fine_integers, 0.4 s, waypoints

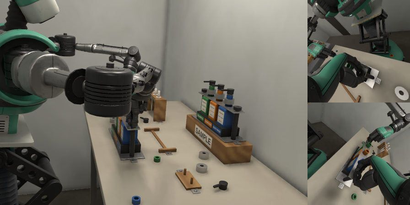R 400 -143 935, 0 -1 -100, 19 98 -1, 22, tips 16 28 124, 23 64 125, 6 65 125, -10 41 57, -21 41 51. L 462 126 936, 0 0 -100, 75 66 0, 21, tips 17 -29 124, 23 -64 125, 6 -65 125, -10 -41 58, -21 -40 53. Base. Camera -45 -1045 1293, 48 83 -27, 87 -49 6
39963,-14275,93548,2984,31240,-145,2184,1566,2781,12421,2349,6394,12503,634,6537,12516,-1003,4106,5712,-2148,4083,5150,46241,12595,93607,-12918,-28619,-2,2087,1712,-2908,12432,2332,-6441,12487,602,-6548,12495,-964,-4066,5795,-2126,-3982,5258,0,0,0

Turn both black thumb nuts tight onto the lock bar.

40089,-14357,93619,11278,29260,-43,695,1691,4103,12031,2249,5794,12303,634,5837,12216,-1015,4334,5577,-2129,4136,5085,46214,12452,93662,-21050,-23240,-91,632,1408,-4299,12026,2327,-5988,12352,623,-5871,12194,-1060,-4206,5607,-2116,-4055,5120,1,-15,-5
